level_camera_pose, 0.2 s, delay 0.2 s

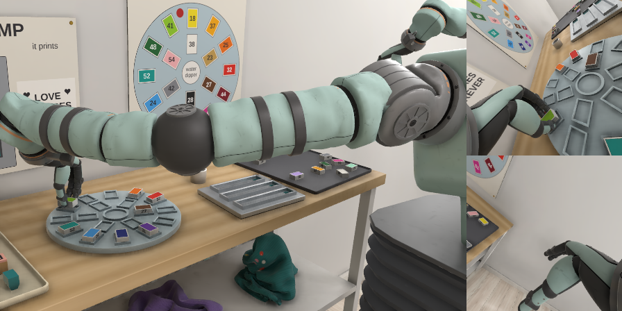R 434 190 1299, 0 100 0, -55 0 84, 81, tips 13 -10 103, 18 89 104, 3 90 105. L -287 365 808, 0 100 4, -21 4 -98, 14, tips 12 -27 104, 17 -53 105, 3 -53 105. Base. Camera 1199, 2 31 95, 100 -5 0
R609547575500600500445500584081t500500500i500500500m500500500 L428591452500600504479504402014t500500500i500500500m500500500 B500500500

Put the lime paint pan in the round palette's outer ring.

L428593452500600505479504402000t501485495i500509497m500506498
